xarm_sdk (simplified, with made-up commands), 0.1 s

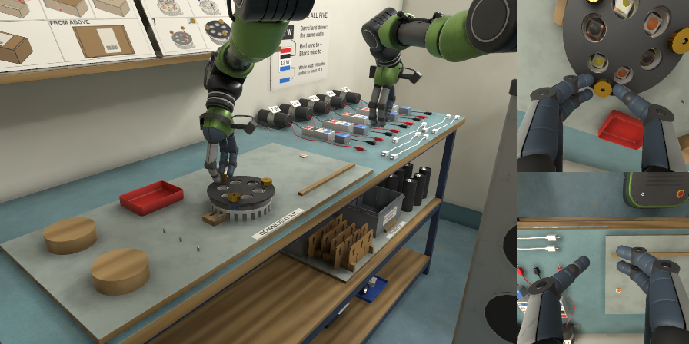R 298 -424 156, 0 0 -100, -8 100 0, 36, tips 0 -27 146, 12 26 147, -12 26 147. L 481 -6 78, 0 -3 -100, -35 94 -3, 26, tips 0 22 145, 12 -21 146, -12 -21 147. Base. Camera -129 582 425, 60 -71 -38, -76 -65 0
right.set_servo_cartesian([298.0, -424.2, 155.9, 179.8, 0.0, -175.2])
right.set_gripper_position(240)
right.move_thumb(0.0, -26.7, 145.7)
right.move_index(11.5, 26.0, 146.6)
right.move_middle(-11.5, 26.0, 146.6)
left.set_servo_cartesian([481.2, -5.9, 77.7, -178.2, -0.6, -159.7])
left.set_gripper_position(175)
left.move_thumb(0.0, 22.2, 145.3)
left.move_index(11.5, -20.9, 146.2)
left.move_middle(-11.5, -20.8, 146.8)
base.move(0.0, 0.0, 0.0)

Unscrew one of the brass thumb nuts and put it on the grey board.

right.set_servo_cartesian([298.1, -423.9, 156.0, 179.9, 0.1, -175.2])
right.set_gripper_position(242)
right.move_thumb(0.0, -27.0, 145.7)
right.move_index(11.5, 26.4, 146.7)
right.move_middle(-11.5, 26.4, 146.7)
left.set_servo_cartesian([482.4, -4.4, 78.1, -178.8, -0.3, -199.7])
left.move_index(11.5, -21.0, 146.1)
left.move_middle(-11.5, -20.9, 146.7)
base.move(0.1, 0.1, 0.0)
